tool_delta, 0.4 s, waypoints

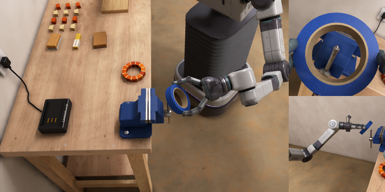R -61 648 1109, 51 7 -85, -85 12 -50, 126, tips 0 -75 146, 12 74 147, -12 74 147. L 67 836 554, -97 14 -21, -25 -31 92, 102, tips 0 60 146, 12 -59 147, -12 -60 147. Camera 978, -7 82 56, 100 8 0

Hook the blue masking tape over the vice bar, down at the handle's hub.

R500500500 L492491504500500500485t500473500i500521501m500522501
